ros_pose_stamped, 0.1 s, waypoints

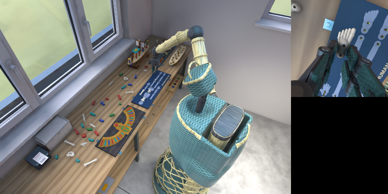R 753 -464 79, 1 1 -100, -97 -26 -1, 20. Base. Camera -178 785 1348, 44 -52 -73, -76 -65 1
pose: {position: {x: 0.7533, y: -0.4642, z: 0.0792}, orientation: {x: -0.792, y: 0.610, z: 0.000, w: 0.009}}
gripper: {position: 0.0197}
base: {forward: 0.0000, left: 0.0000, turn_left: 0.000}

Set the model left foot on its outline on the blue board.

pose: {position: {x: 0.7316, y: -0.5045, z: 0.0758}, orientation: {x: -0.799, y: 0.601, z: 0.000, w: 0.004}}
gripper: {position: 0.0164}
